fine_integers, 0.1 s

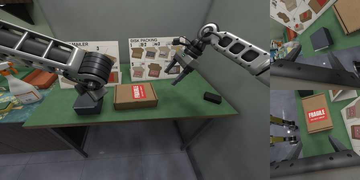R 519 -188 185, -1 47 -88, 100 7 3, 89. L 421 180 193, 48 49 -73, -45 -57 -68, 89. Base. Camera 123 -3 461, 74 -2 -68, -3 -100 0
51889,-18823,18535,-18749,-20224,-5028,8949,42069,17964,19303,-22817,8313,-3995,8927,0,0,0

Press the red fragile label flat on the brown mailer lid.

51973,-19674,18940,-18757,-20238,-4993,8949,42074,17971,19258,-22815,8296,-3968,8927,-10,3,0
